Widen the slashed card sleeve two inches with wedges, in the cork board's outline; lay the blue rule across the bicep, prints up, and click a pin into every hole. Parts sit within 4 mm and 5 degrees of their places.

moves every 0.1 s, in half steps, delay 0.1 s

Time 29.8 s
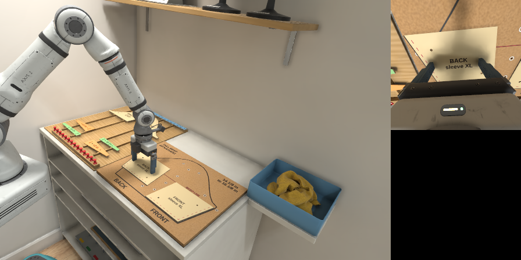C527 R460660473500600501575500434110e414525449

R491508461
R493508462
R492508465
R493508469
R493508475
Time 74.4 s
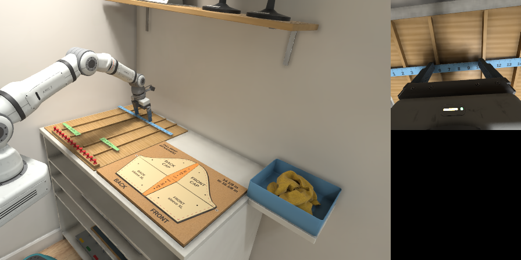C527 R438659590513598515575500434110e395565504

hold
hold
hold
R499508498498510501500
R499506498498522504500
R500504500498532504500
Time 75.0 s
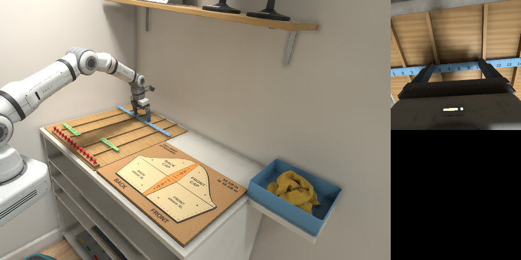C527 R437659589512598513573500431110e394564504

R501502502499538506460
R500498500499540506460
R500496497501542507460
R500494497501542504460
R501492494501540504460
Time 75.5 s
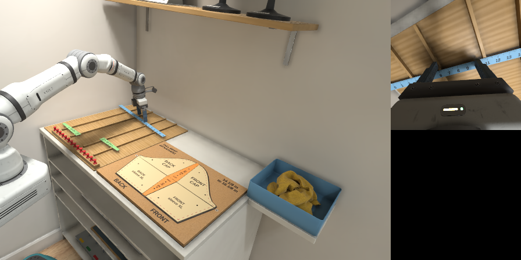C527 R437659589511599508547502412088e395567505

R499492496501540504460
R499494496499540506461
R500494497499540506500
R500496497499540506500
R501496494501540504500
